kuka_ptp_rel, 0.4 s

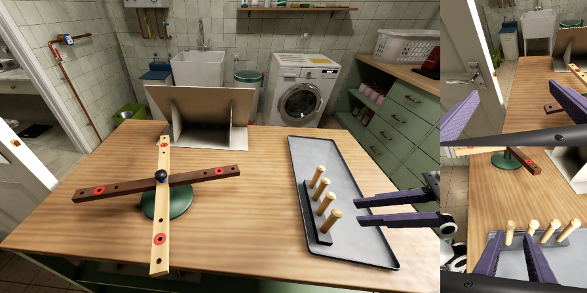R joints 120 139 -106 124 -63 83 -61, 260 -399 136, 48 57 -67, 77 -64 -1, 36. L joints -6 61 51 134 -103 78 14, 449 397 331, 89 -16 -42, -18 -98 0, 128. Torso joints 342. Base. Camera 151 -25 502, 74 -23 -63, -30 -95 0

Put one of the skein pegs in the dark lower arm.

R: PTP_REL {A1 -5.86, A2 -0.20, A3 -6.85, A4 -1.80, A5 1.80, A6 -8.10, A7 -10.36}
L: PTP_REL {A1 -0.11, A2 -0.28, A3 0.11, A4 0.14, A5 -0.07, A6 0.04, A7 -0.13}
SET_torso({t1 1.1})
